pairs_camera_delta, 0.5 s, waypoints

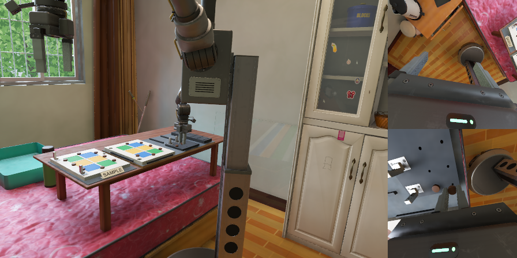R -74 83 1712, -5 97 23, 78 18 -60, 20. L -346 -155 671, -5 97 24, 4 -23 97, 110. Base. Camera 1337, 5 -97 -24

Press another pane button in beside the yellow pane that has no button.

R: position x=-83 y=-21 z=-48 rotation rx=+0.0 ry=+0.0 rz=-0.2 grip=-20 | L: position x=+0 y=+0 z=+0 | base forward=+0 left=+0 turn_left=+0.0
